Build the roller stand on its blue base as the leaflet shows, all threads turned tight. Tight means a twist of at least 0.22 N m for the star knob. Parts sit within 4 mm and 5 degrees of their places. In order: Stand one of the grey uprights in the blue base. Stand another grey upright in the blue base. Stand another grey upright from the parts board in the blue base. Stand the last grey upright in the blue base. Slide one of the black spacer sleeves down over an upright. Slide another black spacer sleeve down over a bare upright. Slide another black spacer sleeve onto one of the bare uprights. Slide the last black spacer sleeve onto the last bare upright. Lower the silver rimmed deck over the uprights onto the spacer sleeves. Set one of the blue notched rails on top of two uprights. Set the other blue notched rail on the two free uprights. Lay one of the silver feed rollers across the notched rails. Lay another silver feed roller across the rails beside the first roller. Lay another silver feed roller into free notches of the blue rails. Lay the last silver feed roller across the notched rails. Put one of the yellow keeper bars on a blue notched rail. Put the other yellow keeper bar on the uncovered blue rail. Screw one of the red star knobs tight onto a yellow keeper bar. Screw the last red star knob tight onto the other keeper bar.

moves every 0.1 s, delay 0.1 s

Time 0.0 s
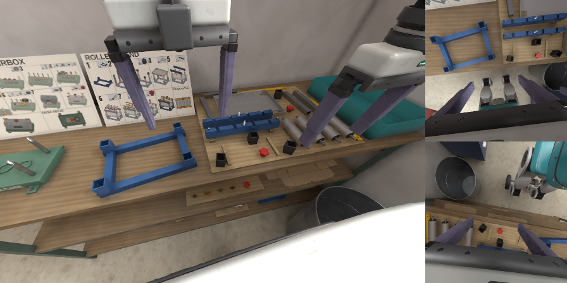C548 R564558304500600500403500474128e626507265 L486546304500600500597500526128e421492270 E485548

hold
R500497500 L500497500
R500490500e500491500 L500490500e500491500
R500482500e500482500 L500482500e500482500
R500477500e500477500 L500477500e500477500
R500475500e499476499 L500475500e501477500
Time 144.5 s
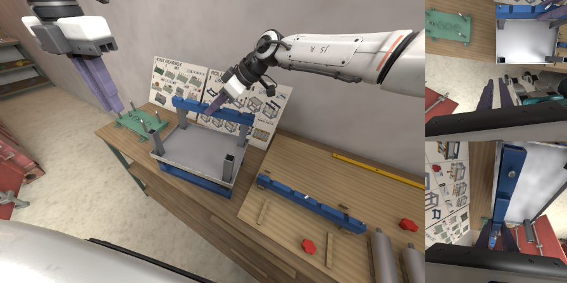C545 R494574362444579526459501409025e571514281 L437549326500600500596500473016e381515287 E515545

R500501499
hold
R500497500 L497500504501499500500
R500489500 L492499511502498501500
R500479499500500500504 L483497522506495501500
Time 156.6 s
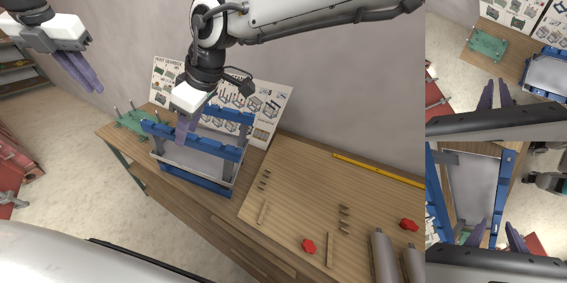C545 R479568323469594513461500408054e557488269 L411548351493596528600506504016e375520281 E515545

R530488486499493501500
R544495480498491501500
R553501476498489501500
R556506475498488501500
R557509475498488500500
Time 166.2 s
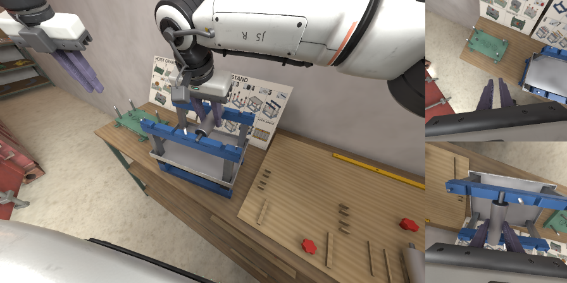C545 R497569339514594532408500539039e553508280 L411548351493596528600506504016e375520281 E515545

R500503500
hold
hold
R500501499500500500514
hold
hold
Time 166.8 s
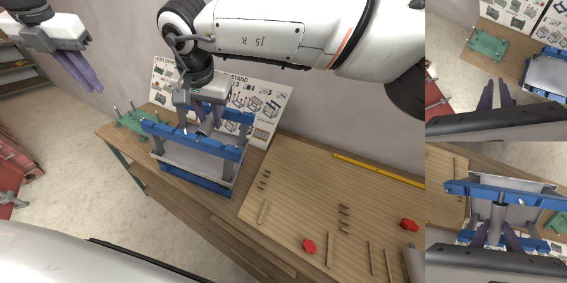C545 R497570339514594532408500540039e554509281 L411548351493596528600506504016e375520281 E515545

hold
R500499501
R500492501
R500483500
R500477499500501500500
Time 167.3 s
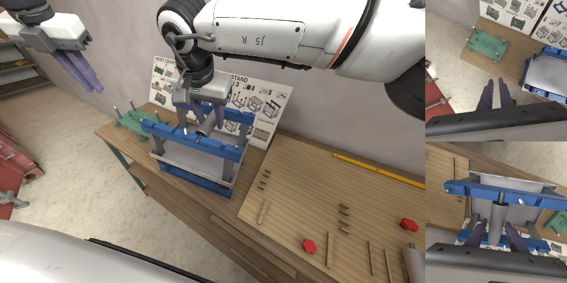C545 R497569339514594532408500540053e553509281 L411548351493596528600506504016e375520281 E515545

R501475498500504501500
R509480494499512502500
R518487488499520503500
R530496480498526504500
R540504474498528504500
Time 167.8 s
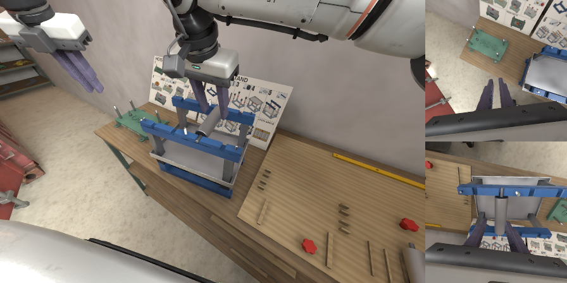C545 R501558336516594529416498555053e554503278 L411548351493596528600506504016e375520281 E515545

R546510471498529503500
R548514469497530503500
R549517469497530503500e545501489
R549519469497530503500e545502486
R549520469498530503500
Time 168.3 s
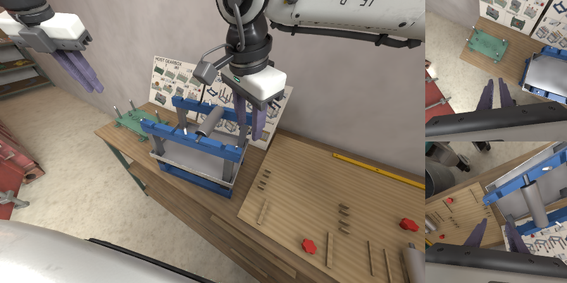C545 R525564320522597515458496591053e577503275 L411548351493596528600506504016e375520281 E515545

R548521469498530502500
R546521470497530501500
R545521472497530501500
R545521473498530501500
R544521473498530500500e534509473
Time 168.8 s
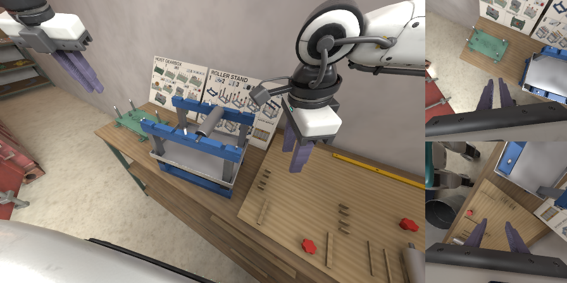C545 R551575304521598499513498599053e600507264 L411548351493596528600506504016e375520281 E515545

R543521473498530499500
R542520475497529499500
R542520475497529499500
R541519476497530498500
R540519476497529497500
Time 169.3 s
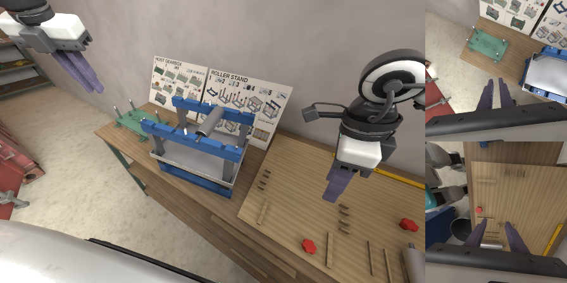C545 R575586290516597484565501576053e618514248 L411548351493596528600506504016e375520281 E515545

R538519477496529497500e518512471
R537518478497529498500e516511469
R537517479497529498500e514513470
R537517479497529498500e513514468
R537518479497529498500e511514468
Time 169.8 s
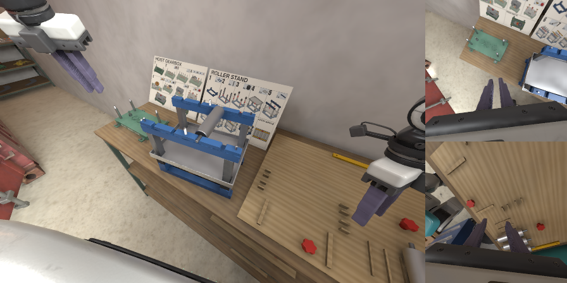C545 R596597277507596471596502529053e628522231 L411548351493596528600506504016e375520281 E515545

R536517480498530499500e509514468
R536516481498529499500e507513469
R536516481498528499500e504510473
R534515482498525499500e503511474
R526511486499518499500e502510480
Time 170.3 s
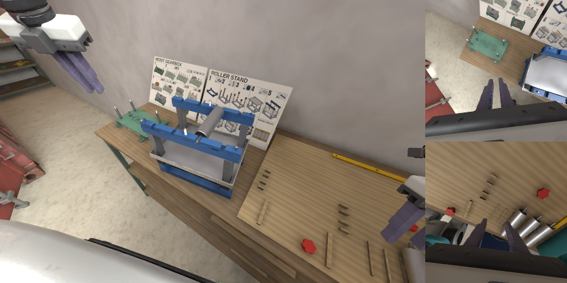C545 R616606266490594468596501474053e632529215 L411548351493596528600506504016e375520281 E515545

R518507490499511499500e501505489
R509503496500505499500e500502495
R503501499500502500500e500501498
R500500500500500500500e500500501
hold
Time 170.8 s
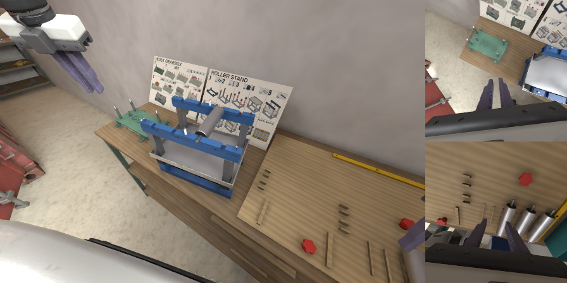C545 R625610261484594469589500455053e633532208 L411548351493596528600506504016e375520281 E515545

B500500499
B500500489
B500500474
B500500464
L502499500 B500500467
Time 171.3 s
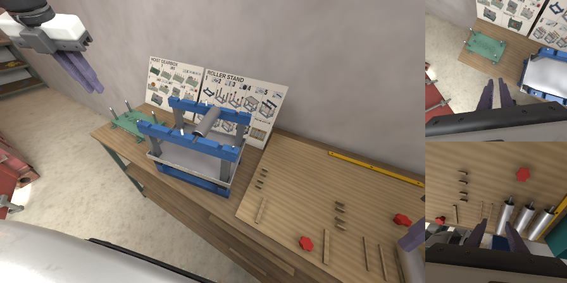C545 R625610261485594469589500455053e633532209 L411549351493596528600506504016e375520281 E515545

B500500481
L498501500
R499499501 L498501500
L499500500501500500500
hold
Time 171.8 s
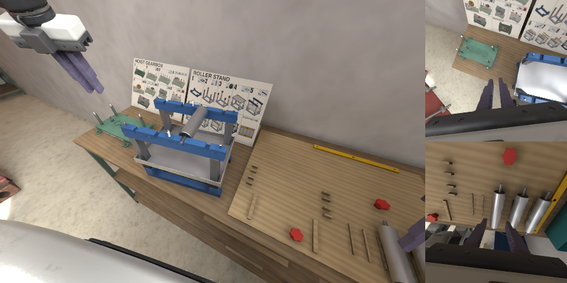C545 R625610262485594469589500455053e633532209 L411549351493596528600506504016e375520281 E515545

hold
hold
R500505500
R500510500
R500510501
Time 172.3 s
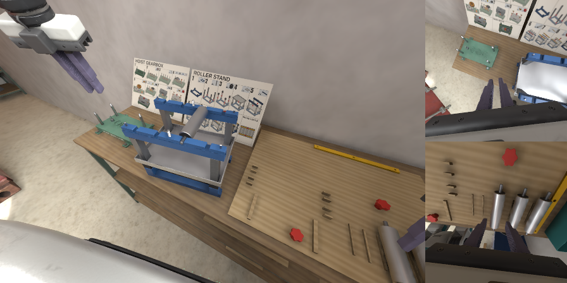C545 R625610262485594469589500455053e633532209 L411548351493595529600506504016e375520281 E515545

R500508501
R500505500
R500503500
R500502500
hold
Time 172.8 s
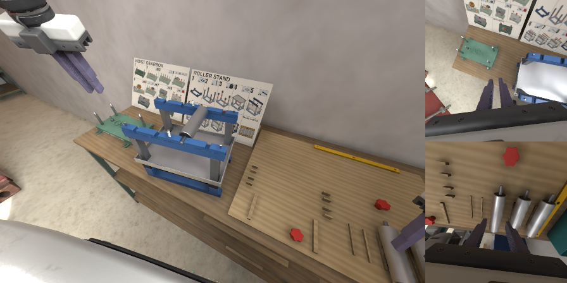C545 R625614262485594469589500455053e633533210 L411548351493595529600506504016e375520281 E515545

hold
hold
R500506501500501500500
R500514502
R500522501
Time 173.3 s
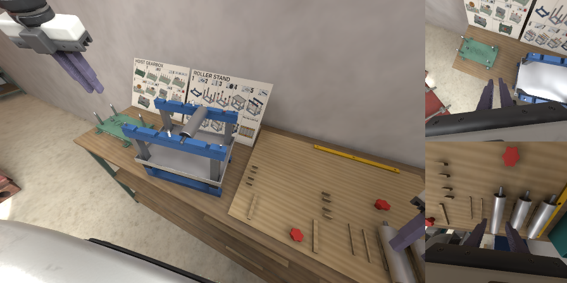C545 R625616262484594469589500454053e633533210 L411548351493595529600506504016e375520281 E515545

R500525500
R500521500
R500515500
R500509500
R500504501501500500460
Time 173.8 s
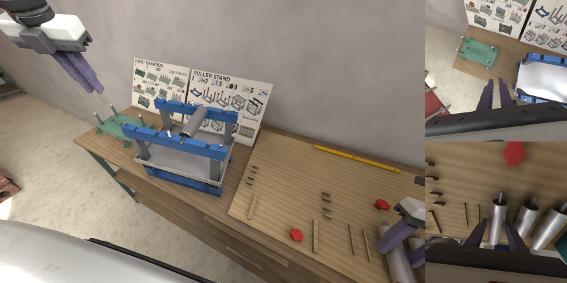C545 R625627262484594469589500454053e633535214 L411548351493595529600506504016e375520281 E515545

R500501501501500500460
R500500500500500500460
R501500500500500500460
R501499500500500500490
R501492500500500500490
R500484500500500500490
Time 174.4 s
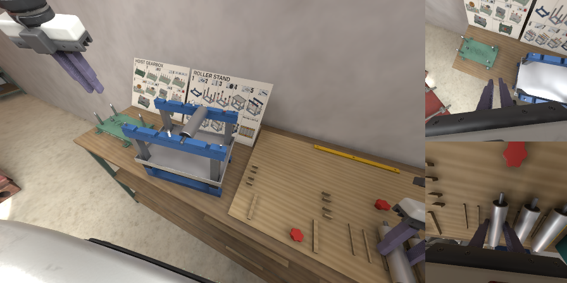C545 R625628262484594470589500454042e633535214 L411548351493595529600506504016e375520281 E515545

R500477500500498500500
R499480500500495499490
R494485504501489500490
R487488509503482501490
R479486513504476501500e499493510
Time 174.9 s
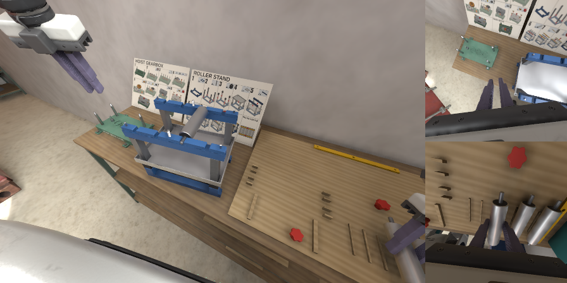C545 R624619263487594470593501462039e632534212 L411548351493595529600507504016e374520281 E515545

R472482517504473502500e498489516
R467479521504471502500
R465478523504471502500
R463476525504472502500
R461476525504472503500
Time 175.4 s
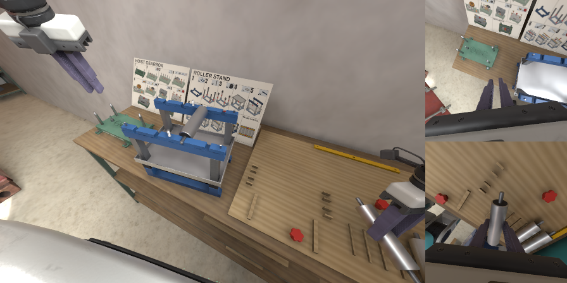C545 R608610273500596474599504513039e631529221 L411548351492595529600507504016e375520281 E515545

R460475527504472503500
R459474528504472503500e486482534
R458473528504472503500e483481534
R458473529505472502500e481483533
R457474529505472502500e479484532
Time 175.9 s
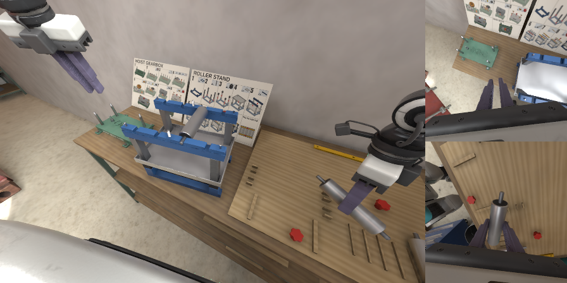C545 R586596288507598483578505563039e625520239 L411548351492595529600507504016e375520281 E515545

R456473529504472502500e476485533
R456473528503472502500e474485531
R457474528503472501500e471485530
R457474527503471500500e469486528
R457474527503471499500e466487527
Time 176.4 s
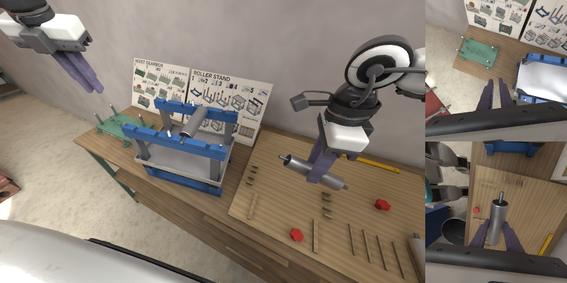C545 R562582303511599495534501594039e611512256 L411548351492595529600507504016e375520281 E515545

R457475526503472498500e464488525
R457476525503472498500e463488522
R458477523503471497500
R459479522503471496500
R459481521503472496500
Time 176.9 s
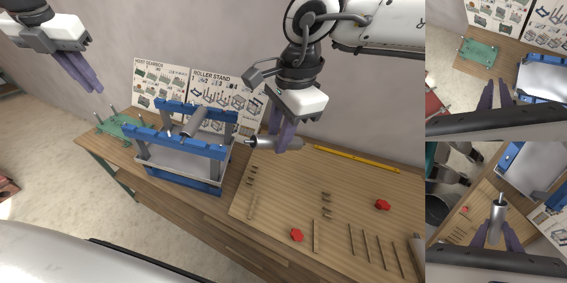C545 R539569317515599506479497598039e590505270 L411548351492595529600507504016e375520281 E515545

R460482520503472496500
R461484519504471496500
R462487517504471496500
R463492515503472495500
R465496513503472495500
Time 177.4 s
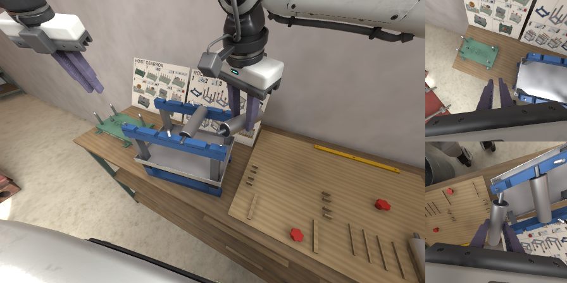C545 R517560328515597520431496573039e571502276 L411548351492595529600507504016e375520281 E515545

R470503510503474496500
R478508507503478497500
R487511504502484498500
R493510501501490498500
R497507500501495499500
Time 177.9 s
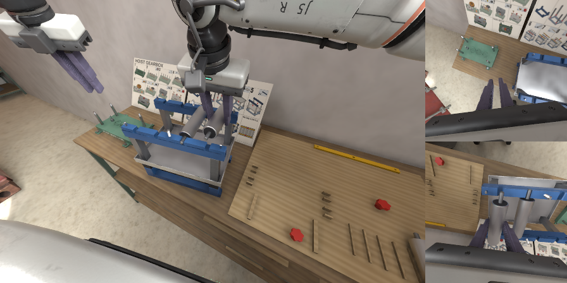C545 R503563333511594531407499536039e562505279 L411548351493595529600507504016e375520281 E515545

R499503499
R500501500500499500500
hold
R500499500
hold
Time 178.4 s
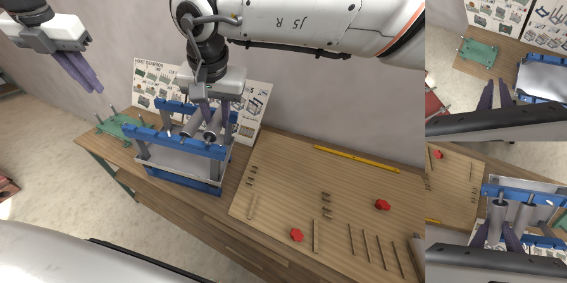C545 R502565333511594532405500531039e562506279 L411548351493595529600507504016e375520281 E515545

hold
hold
R500501499502500500500
R500504499
R500506499
R500507500
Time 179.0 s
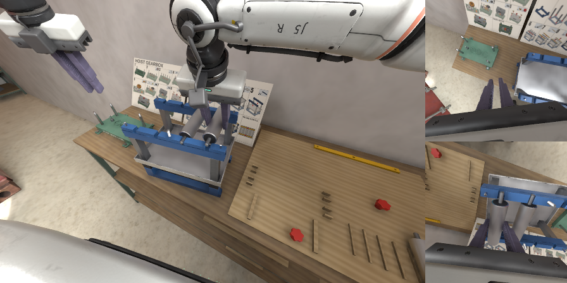C545 R502566333511594534405500531039e563506279 L411548351493595529600506504016e375520281 E515545

R500507500
R500507500
R500505500501500500500
R500502499
R500501499
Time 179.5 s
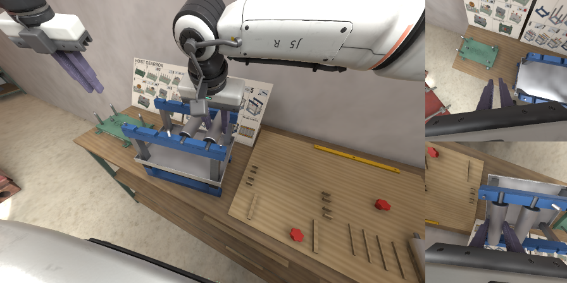C545 R502570333511593534405499531039e563507280 L411548351493595529600506504016e375520281 E515545

hold
hold
R500499500500500500500
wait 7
R500500500500500500514
hold
hold
hold
hold
hold
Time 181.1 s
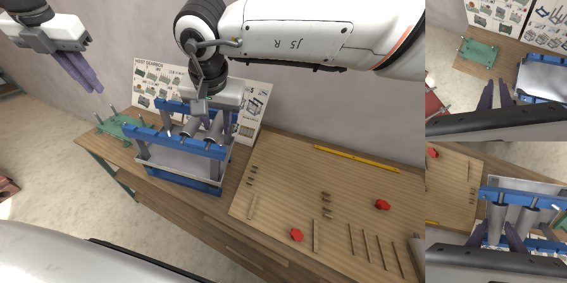C545 R502570333510594534405499531053e563508280 L411548351493595529600507504016e375520281 E515545

R500498500
R500492500
R500485500
R501478500500501500500
R503475498500505500500
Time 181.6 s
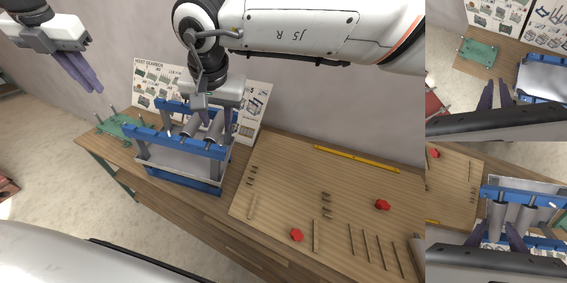C545 R502567333510594534405499531053e563506279 L411548351493595529600507504016e375520281 E515545

R511481494499512501500
R521491490499520502500
R532500485499525503500
R540507480498528503500
R545513477498529503500
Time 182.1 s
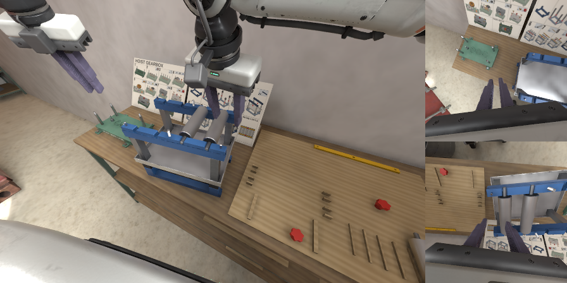C545 R510559328516594529417497556053e567502276 L411548351493595529600506504016e375520281 E515545

R547517475498529503500
R549520473498529502500
R549521472498529502500
R549522472499529503500e540506481
R549523471499529503500
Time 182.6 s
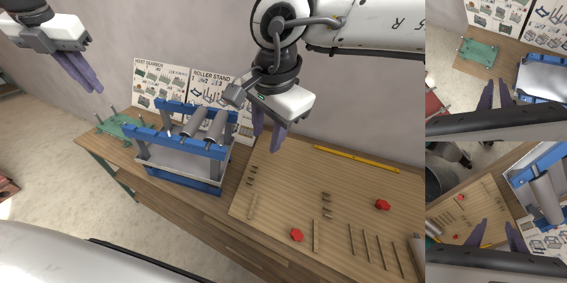C545 R536568315523596515459495591053e588504271 L411548351493595529600506504016e375520281 E515545

R549523471499528502500
R549523470499528502500
R549523470499529502500
R548523471499529501500
R547523471499529500500e531513465
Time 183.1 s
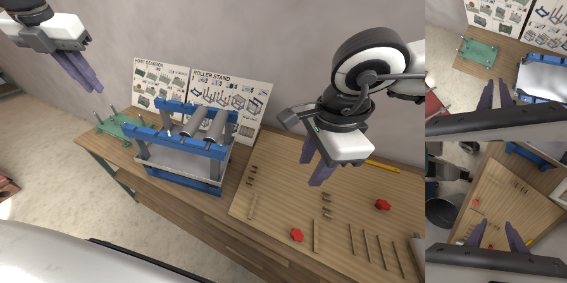C545 R563581298522597502512495599053e611511256 L411548351493595529600506504016e375520281 E515545

R547523471499529500500e528514463
R547521472499529500500e526516461
R546521472498528500500e522517461
R545521472497528499500
R545519473497528498500
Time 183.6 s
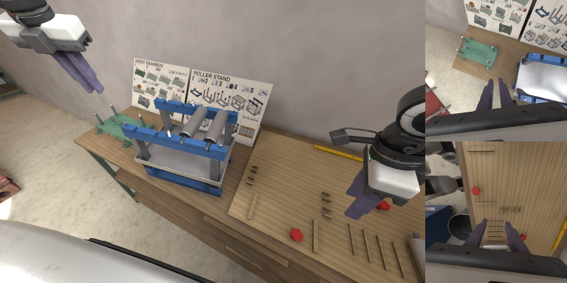C545 R589594283518598488563498578053e626520235 L411548351493595529600506504016e375520281 E515545

R543518474497528499500
R542518474497529499500
R541517475497529499500
R540515477497528499500
R539515478497528499500
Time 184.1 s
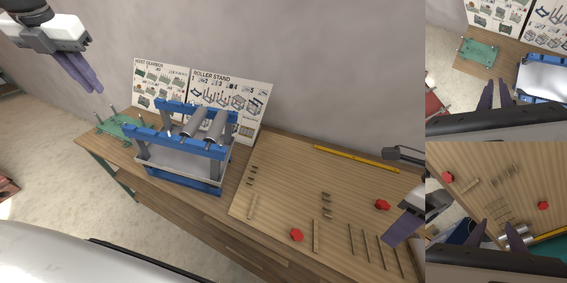C545 R613604268509596475594500533053e632529215 L411548351493595529600506504016e375520281 E515545

R538514480497528499500
R536513481497528500500
R534512483497527500500
R529511485498525500500
R523508489498522500500
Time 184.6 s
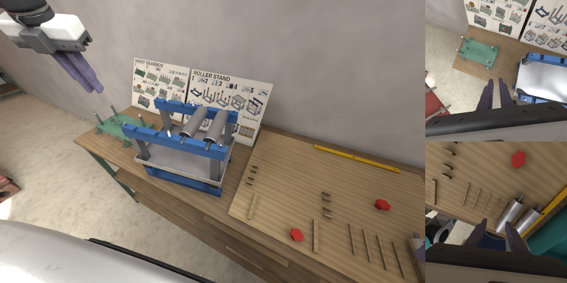C545 R633612257493595468598501480053e633534205 L411548351493595529600506504016e375520281 E515545

R515505494498515500500
R508504497499509499500
R503502499500504499500
R501501499500502500500
hold
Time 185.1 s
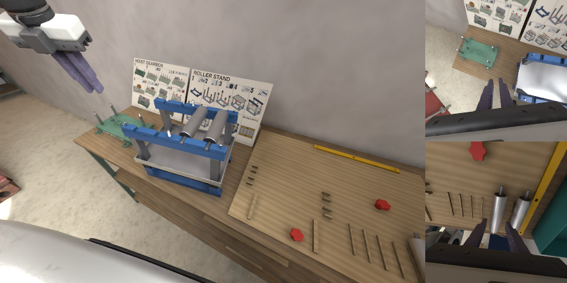C545 R641615254484594469590500455053e633535203 L411548351493595529600506504016e375520281 E515545

hold
hold
R500506502500500499500
R500514502
R500521501e500498508 Le500500500
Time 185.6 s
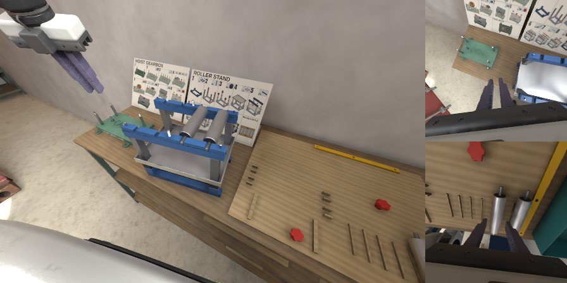C545 R641617254484594469589500455053e633535204 L411548351493595529600506504016e375520281 E515545

R500524501
R501520501
R500515500
R500508500
R500504500500500500460
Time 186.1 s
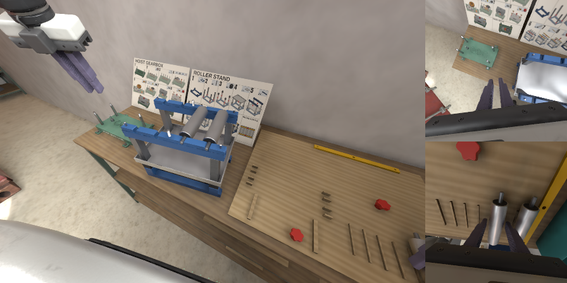C545 R641627254484594469589500455053e633536208 L411548351493595529600507504016e375520281 E515545

R500502500500500500460
R500500500500500500460
hold
R501499500500500499460
R501499500500500499490
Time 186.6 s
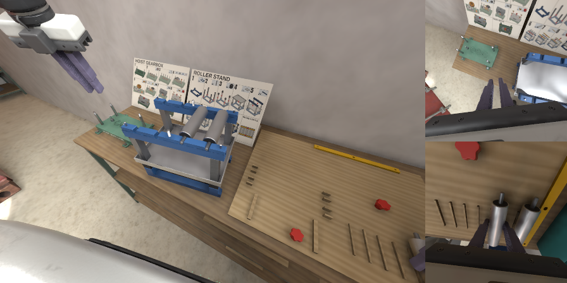C545 R641628254484594469589500455042e633536208 L411548351493595529600507504016e375520281 E515545

R501498500500500499490
R501491500500500499490
R501482500
R498471502500497500500
R492470505500493501490
R483471514500485500490
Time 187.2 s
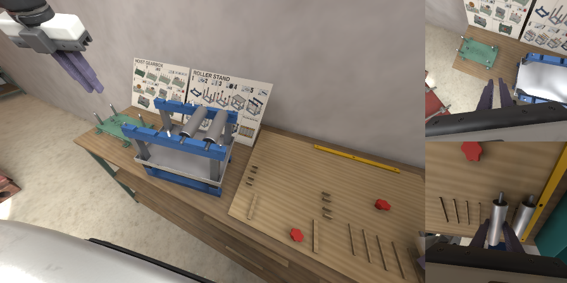C545 R641621254485594469590500456039e633535206 L411548351493595529600507504016e375520281 E515545

R472471523500477500490
R464470529499473500500
R460470531499471500500
R460470531500470501500e494481536
R461470531500470501500
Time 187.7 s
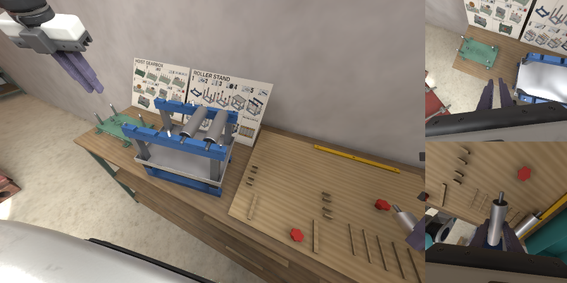C545 R625605267500594466600499497039e632530216 L411548351492595529600507504016e375520281 E515545

R463471530500472501500
R465473528500474501500
R474479521500482500500
R483486513500490500500
R493493506500495501500
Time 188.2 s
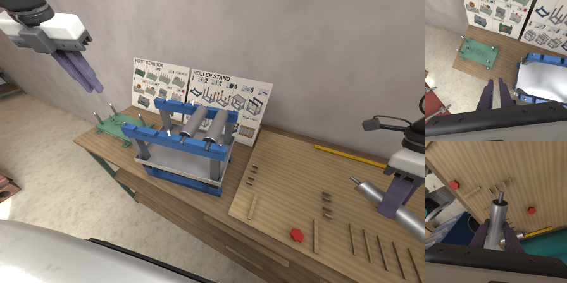C545 R606591282516594469589499545039e626520234 L411548351492595529600507504016e375520281 E515545

R499497502
hold
R500499500
B500500501
B500500508
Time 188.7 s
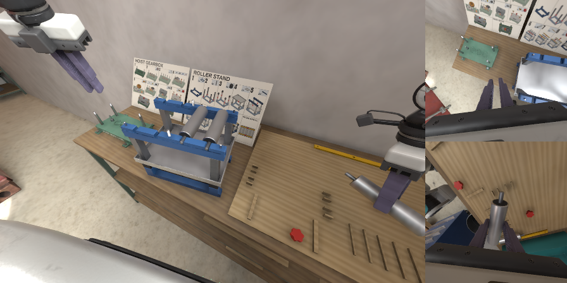C545 R604589283517594470587500549039e626520236 L411548351493595529600507504016e375520281 E515545

B500500521
B500500536
R498499501 L498500500 B500500549
L498500499 B500500559
L498500499 B500500566
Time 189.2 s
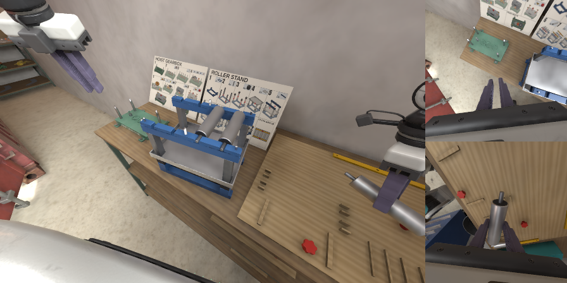C545 R604589284517594470587500549039e626520233 L411548351492595529600507504016e376520283 E515545

B500500570
B500500571
B500500569
B500500563
R500499500 B500500554
